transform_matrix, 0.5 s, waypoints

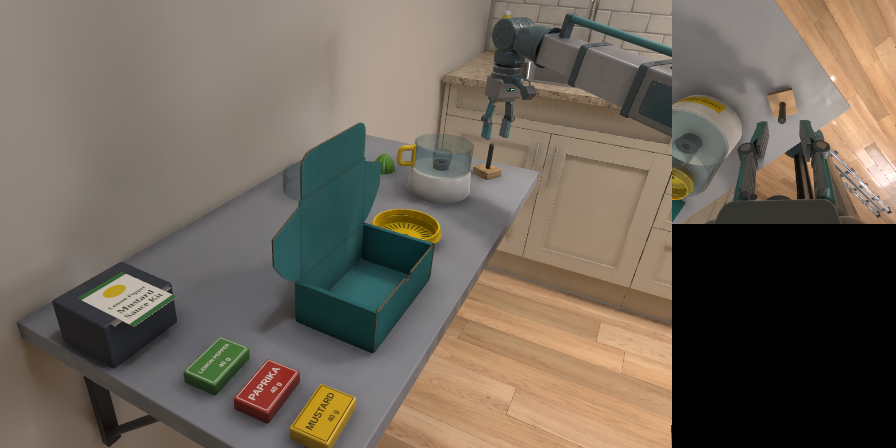R 608 -320 995, 0 1 -100, -64 -77 -1, 40. Base. Camera 333 935 1408, 43 -76 -49, -86 -51 2
matrix: 0.766 -0.642 0.003 0.608 -0.642 -0.766 0.006 -0.320 -0.002 -0.006 -1.000 0.995; gripper: 0.040
base: 0.000 0.000 0.000

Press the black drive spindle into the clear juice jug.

matrix: 0.777 -0.630 -0.002 0.607 -0.630 -0.777 -0.002 -0.320 -0.001 0.003 -1.000 0.992
